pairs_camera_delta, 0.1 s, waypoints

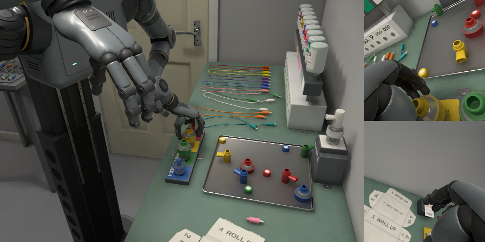R -89 -35 479, 4 84 53, 79 30 -53, 96, tips 17 -13 122, 29 106 123, 6 107 125, -18 107 121. L 27 48 1159, 4 84 54, -95 19 -24, 52, tips 17 -13 124, 27 -81 125, 6 -81 125, -13 -40 67. Base. Camera 729, -4 -85 -53

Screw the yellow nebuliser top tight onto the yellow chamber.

R: position x=+0 y=+0 z=+0 | L: position x=+0 y=+0 z=-1 rotation rx=+0.0 ry=+0.1 rz=+0.0 grip=-7 thumb thumb_x=+0 thumb_y=-5 thumb_z=+0 index index_x=+0 index_y=+5 index_z=+0 middle middle_x=+0 middle_y=+6 middle_z=+0 ring ring_x=+0 ring_y=-1 ring_z=-1 | base forward=+0 left=+0 turn_left=+0.0
